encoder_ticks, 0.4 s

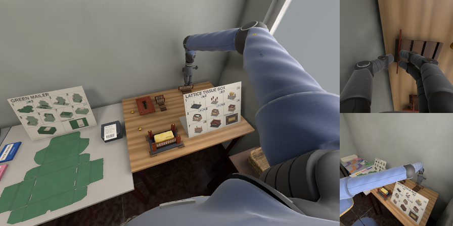R joints 96 34 -123 54 -63 17 -58, 1004 -494 914, 10 -2 -99, -99 14 -10, 12, tips 0 -18 177, 15 17 178, -15 17 178. Torso joints 776. Base. Head -19 48. Camera 134 -33 1589, 63 -22 -75, -33 -94 0
3137,2438,650,2664,1337,2245,1392,12,0,-18,177,15,17,178,-15,17,178,776,0,0,2048,1828,2593

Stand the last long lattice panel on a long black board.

3120,2444,654,2673,1350,2232,1399,12,0,-18,176,15,17,177,-15,16,178,776,0,0,2048,1828,2593
